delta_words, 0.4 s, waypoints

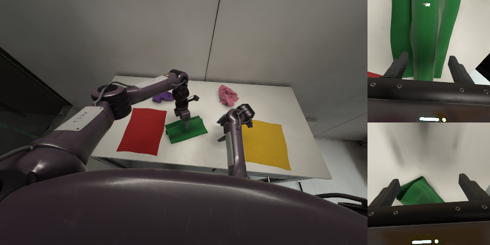R 212 675 331, -31 95 3, -9 0 -100, 110. L 2 664 385, 8 98 -20, 36 -21 -91, 75. Base. Head 5 60. Camera 1640, 0 87 50, 100 0 0

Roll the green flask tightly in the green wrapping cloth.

R down 1 L left 7 down 27 away 6 tipnear 6 ccw 2 tipright 2 open 1 B500500500 E501500
